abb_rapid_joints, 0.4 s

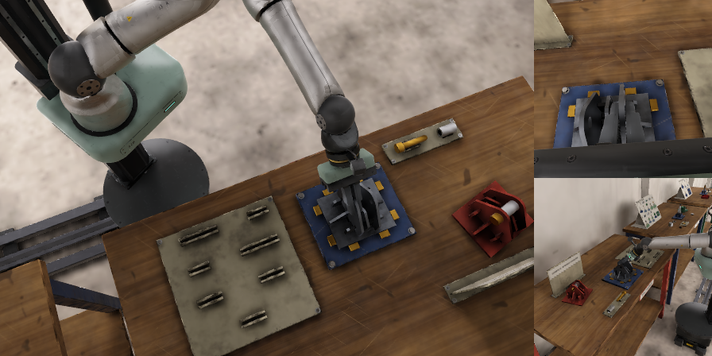R joints -71 72 -78 96 -116 -33 14, 672 172 105, 61 -32 -72, -47 -88 0, 6. Torso joints 530. Camera 693 -165 1045, -21 27 -94, 77 63 0
MoveAbsJ [-71.2,72.4,-77.6,95.5,-116.3,-33.4,13.7], vmax, fine, tool0;
g_MoveTo 6.0;
Set_torso [529.6];

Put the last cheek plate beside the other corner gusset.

MoveAbsJ [-71.0,73.0,-76.9,95.6,-115.7,-32.6,13.6], vmax, fine, tool0;
g_MoveTo 0.0;
